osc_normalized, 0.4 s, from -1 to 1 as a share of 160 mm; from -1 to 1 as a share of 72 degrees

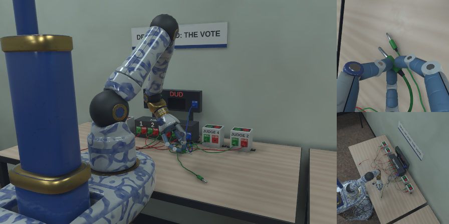R 387 -87 112, -21 -62 -76, 25 71 -66, 8, tips 0 -9 143, 12 5 145, -12 5 144. Base. Camera -576 -498 489, 88 43 -21, 43 -90 -2

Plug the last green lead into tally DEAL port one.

[0.159, 0.330, 0.194, -0.074, 0.003, 0.371, 1.00, 0.000, 0.001, 0.006, 0.000, 0.000, 0.000, 0.006, 0.007, 0.000, 0.000, 0.000, 0.000]
